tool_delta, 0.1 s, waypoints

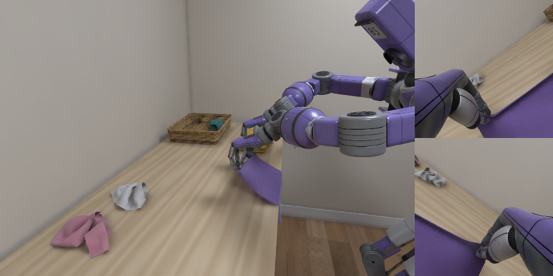R 164 396 1153, -24 97 7, -93 -25 26, 0, tips 17 42 125, 17 53 126, 4 45 125, -12 47 122. L 98 396 916, -24 97 7, 93 25 -27, 0, tips 10 -38 124, 18 -46 124, 5 -50 126, -13 -47 122. Base. Camera 1333, -1 30 95, 100 3 0

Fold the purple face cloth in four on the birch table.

R499501499499500500501t501522490i503482493m501495497r500501499 L499499499501500500501t508476490i502512495m500509495 B500500500
